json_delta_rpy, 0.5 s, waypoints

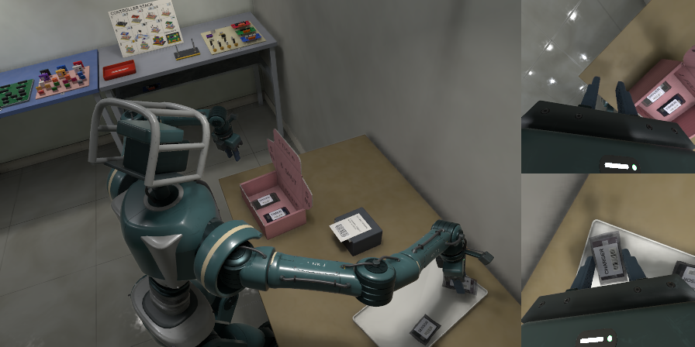R 536 -592 52, 14 -32 -94, -92 -38 -1, 49. L 454 282 135, 15 2 -99, 11 -99 -1, 30. Base. Camera -228 -723 1113, 46 58 -67, 70 -70 -12

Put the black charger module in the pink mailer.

{"right": {"position": {"x": -43.4, "y": 97.9, "z": 39.9}, "rotation": {"roll": 0.1, "pitch": 0.4, "yaw": 9.0}, "grip": 0.40}, "left": {"position": {"x": -0.2, "y": 0.1, "z": 0.0}}, "base": {"forward": -0.1, "left": 0.3, "turn_left": 0.0}}
